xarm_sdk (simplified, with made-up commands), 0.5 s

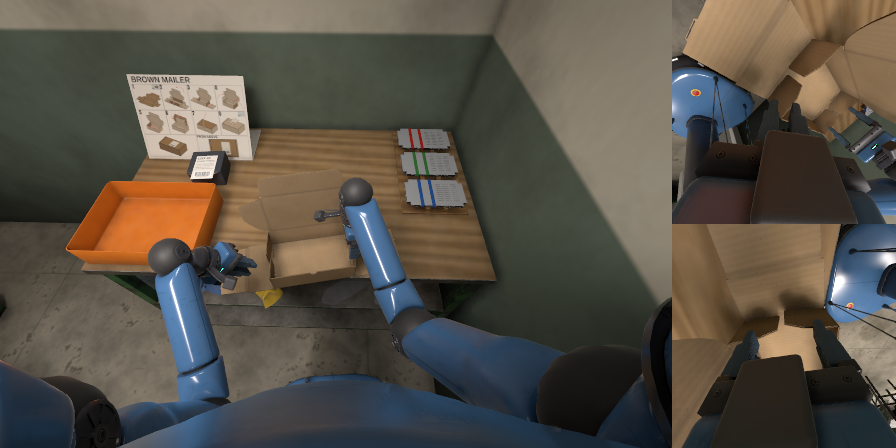R 518 -71 903, 1 0 -100, -99 -10 -1, 79. L 439 215 931, 28 -43 -86, 54 -66 52, 18. Base. Head -3 56. Camera 98 -3 1626, 56 -3 -83, -5 -100 0
right.set_servo_cartesian([518.2, -70.7, 902.9, -179.3, -0.1, -84.0])
right.set_gripper_position(713)
left.set_servo_cartesian([438.7, 215.2, 931.5, 148.9, 2.7, 37.7])
left.set_gripper_position(160)
base.move(0.0, 0.0, 0.0)
head.move(-3.0, 56.1)

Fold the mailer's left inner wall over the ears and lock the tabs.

right.set_servo_cartesian([517.4, -70.7, 890.7, -179.6, 0.1, -84.0])
right.set_gripper_position(719)
left.set_servo_cartesian([421.1, 338.2, 872.8, 134.4, -13.0, 25.0])
left.set_gripper_position(478)
base.move(-0.1, 0.0, 0.0)
